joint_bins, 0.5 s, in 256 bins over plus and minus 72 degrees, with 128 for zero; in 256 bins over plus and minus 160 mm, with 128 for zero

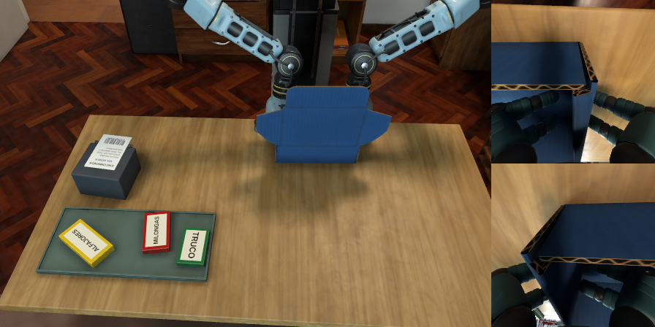R joints 87 25 -123 104 57 -63 5, 454 -103 13, 30 -10 -95, 3 100 -9, 17, tips 19 -18 108, 19 15 107, -19 15 106, -19 -17 107. L joints 85 28 -120 104 58 -59 0, 454 89 16, 28 0 -96, 2 100 0, 32, tips 19 24 110, 19 -24 109, -19 -24 109, -19 24 109. Torso joints 713. Base. Camera 1279 -147 802, -69 -4 -73, -3 100 -2

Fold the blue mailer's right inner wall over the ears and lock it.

125 126 135 113 158 125 102 35 128 128 128 128 127 127 128 128 128 128 128 128 126 134 136 119 161 135 95 105 128 133 133 128 123 133 128 122 133 128 134 133 128 128 128 128
